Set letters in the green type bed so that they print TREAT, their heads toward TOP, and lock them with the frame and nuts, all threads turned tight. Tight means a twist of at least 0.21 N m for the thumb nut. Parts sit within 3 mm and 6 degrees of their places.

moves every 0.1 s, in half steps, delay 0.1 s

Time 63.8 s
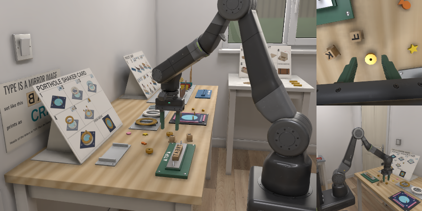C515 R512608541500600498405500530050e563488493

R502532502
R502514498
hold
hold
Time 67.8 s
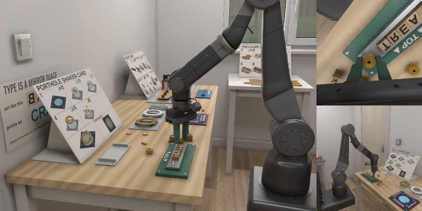C515 R521607506500600500415500447027e576481475

R502502498500612500500
R502502498500612500500
R502502498500612500500
R502502498500612500500
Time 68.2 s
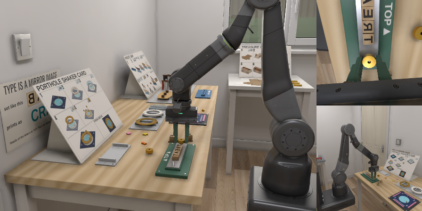C515 R522607506500600500403500526027e576481475

R500502498500612500500
R500502498500612502500
R500502498500612502500
R500502498500612500500
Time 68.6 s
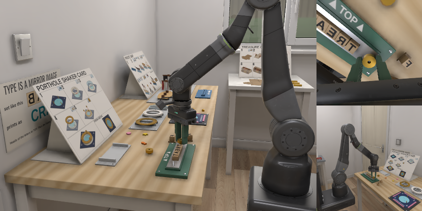C515 R522607506500600500454500589027e576481475

R500502498500612500500
R500502498500612502500
R500502498500612500500
R500502500500612500500
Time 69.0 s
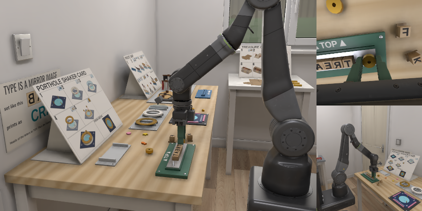C515 R522607506500600500536500593027e576480475

R500502500500612500500
R500502500500612500500
R500502500500612500500
R500502500500612500500
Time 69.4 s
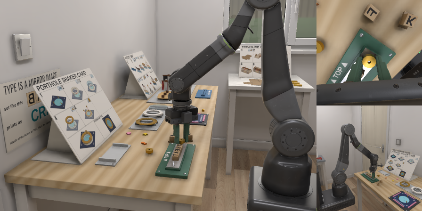C515 R522607506500600500593500536027e576481475

R500502500500612500500
R500502500500612500500
R500502500500612500500
R500502500500612500500
